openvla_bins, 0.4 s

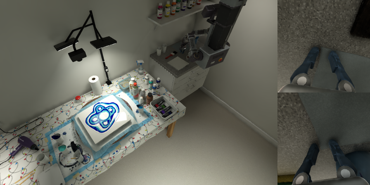R 762 -661 2266, 16 57 81, -58 -61 54, 22. L 611 -572 2198, 3 64 76, -58 -61 54, 22. Base. Camera 1452, -3 -65 -76

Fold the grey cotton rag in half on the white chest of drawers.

127 128 129 128 128 128 35 127 127 130 128 128 128 38 128 128 128
